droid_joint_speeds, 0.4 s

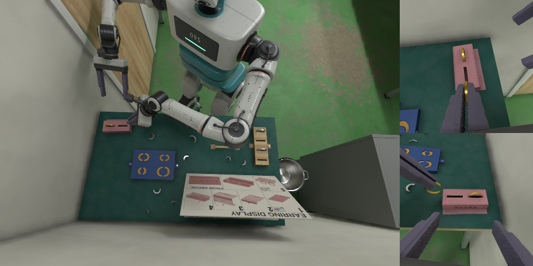R joints 24 72 -26 133 -119 60 23, 470 -230 116, 60 34 -72, 50 -87 0, 96. L joints 88 20 -97 102 -120 50 43, 513 -92 90, 41 -50 -76, -77 -64 0, 6. Torso joints 337. Base. Camera 560 337 892, -24 -17 -96, -62 78 2

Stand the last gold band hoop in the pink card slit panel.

[0.00, 0.00, 0.00, 0.00, 0.00, 0.00, 0.00, 0.25, -0.01, -0.05, 0.00, -0.08, 0.02, -0.01, -0.03, 1.00, 0.000, 0.000, 0.000, 0.000]
